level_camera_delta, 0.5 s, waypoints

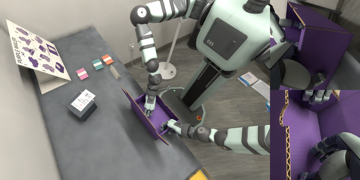R 86 709 281, -7 100 0, -17 -1 -99, 39, tips 12 14 105, 18 65 105, 3 66 105, -10 66 102. L 170 698 159, -37 90 -21, 56 4 -83, 5, tips 13 -32 103, 17 -49 105, 3 -50 104, -11 -50 102. Base. Camera 1510, 0 86 50, 100 0 0

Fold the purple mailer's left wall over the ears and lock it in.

R499433499499503500501t501500500i500500500m500500500r500500500 L486500494500501501495t501488495i500506498m500504499r500501500 B500500500
